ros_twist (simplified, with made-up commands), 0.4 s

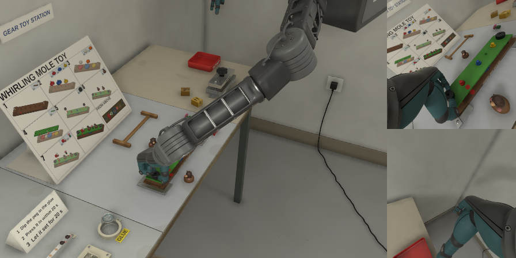R 560 25 200, -1 32 -95, 74 -64 -22, 72, tips 15 -12 123, 16 105 124, 6 44 75, -10 40 66. L 151 792 22, 0 1 -100, -100 7 0, 10, tips 18 -29 106, 18 -65 107, 6 -44 67, -10 -41 59. Base. Camera -514 1403 862, 52 -61 -59, -75 -66 1

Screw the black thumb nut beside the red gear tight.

right_twist: {linear: {x: 0.000, y: 0.000, z: 0.000}, angular: {x: 0.00, y: 0.00, z: 0.00}}
right_gripper: {position: 0.072}
right_thumb: {thumb_x: 0.000, thumb_y: 0.000, thumb_z: 0.000}
right_index: {index_x: 0.000, index_y: 0.000, index_z: 0.000}
right_middle: {middle_x: 0.000, middle_y: 0.000, middle_z: 0.000}
right_ring: {ring_x: 0.000, ring_y: 0.000, ring_z: 0.000}
left_twist: {linear: {x: 0.001, y: -0.001, z: 0.003}, angular: {x: 0.00, y: -0.02, z: 1.49}}
left_gripper: {position: 0.016}
left_thumb: {thumb_x: 0.004, thumb_y: 0.013, thumb_z: 0.003}
left_index: {index_x: -0.001, index_y: -0.015, index_z: 0.003}
left_middle: {middle_x: 0.000, middle_y: 0.000, middle_z: -0.006}
left_ring: {ring_x: 0.000, ring_y: 0.000, ring_z: -0.006}
cmd_vel: {linear: {x: 0.000, y: 0.000}, angular: {z: 0.000}}
